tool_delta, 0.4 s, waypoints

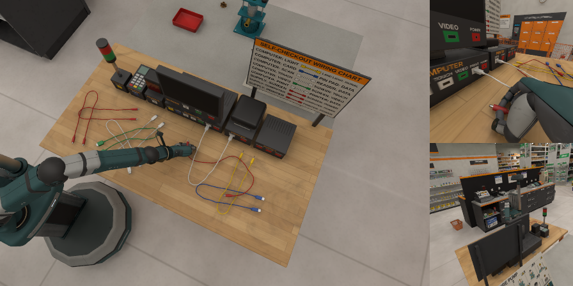R -133 1240 449, 16 80 58, 97 -1 -26, 0, tips 17 34 106, 19 55 109, 6 44 63. Base. Camera 2088, 0 94 35, 100 0 0

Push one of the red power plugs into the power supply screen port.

R500500504491526510499t502507496i502488493m500501500 B500500500
